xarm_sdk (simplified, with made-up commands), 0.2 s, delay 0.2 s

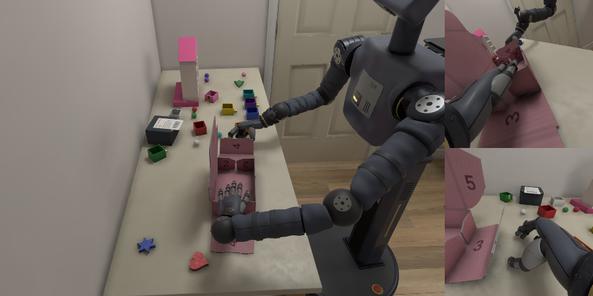R 480 -213 24, 44 40 -80, 83 -51 20, 52, tips 15 13 124, 24 80 126, 6 80 125, -10 40 66, -21 39 59. L 545 125 1, -24 -35 -91, 14 91 -39, 29, tips 54 -104 74, 26 -143 97, 4 -154 102, -17 -142 101, -40 -122 86. Base. Camera 699 831 849, -11 -78 -62, -99 16 -2
right.set_servo_cartesian([479.7, -213.3, 24.4, 166.2, -34.1, 66.2])
right.set_gripper_position(461)
right.move_thumb(15.1, 13.2, 124.3)
right.move_index(23.6, 80.2, 125.7)
right.move_middle(6.3, 80.3, 125.4)
right.move_ring(-9.9, 39.9, 65.7)
right.move_little(-21.4, 38.9, 59.3)
left.set_servo_cartesian([544.6, 124.5, 0.7, -156.8, -9.8, 167.2])
left.set_gripper_position(256)
left.move_thumb(53.9, -104.4, 74.0)
left.move_index(26.5, -143.0, 97.1)
left.move_middle(4.2, -153.5, 102.0)
left.move_ring(-17.3, -141.9, 101.4)
left.move_little(-40.1, -122.3, 86.0)
base.move(0.0, 0.0, 0.0)

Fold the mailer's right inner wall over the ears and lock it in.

right.set_servo_cartesian([486.7, -178.8, 21.4, 158.8, -40.0, 64.3])
right.set_gripper_position(459)
right.move_thumb(15.3, 13.3, 125.0)
right.move_index(23.6, 80.4, 125.7)
right.move_ring(-9.9, 39.9, 65.8)
right.move_little(-21.2, 38.8, 59.1)
left.set_servo_cartesian([540.0, 126.5, -19.9, -157.3, -13.8, 167.2])
left.set_gripper_position(267)
left.move_thumb(53.4, -102.4, 76.3)
left.move_index(26.6, -143.2, 97.0)
left.move_middle(3.9, -153.4, 101.6)
left.move_ring(-18.0, -145.0, 97.3)
left.move_little(-39.8, -121.2, 85.4)
